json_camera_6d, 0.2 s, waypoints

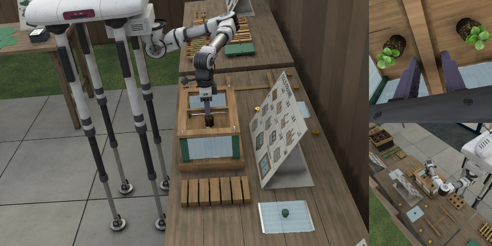R 96 -56 1634, 11 82 56, 3 -57 82, 30. Base. Camera 1058, -11 -82 -56
{"arm": {"position": [0.096, -0.056, 1.634], "rotation": [-0.993, 0.074, 0.090, 0.033, -0.567, 0.823], "gripper": 0.030}, "base": [0.000, 0.000, 0.000]}

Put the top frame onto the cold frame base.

{"arm": {"position": [0.099, -0.055, 1.632], "rotation": [-0.993, 0.071, 0.091, 0.034, -0.571, 0.820], "gripper": 0.000}, "base": [0.000, 0.000, 0.000]}
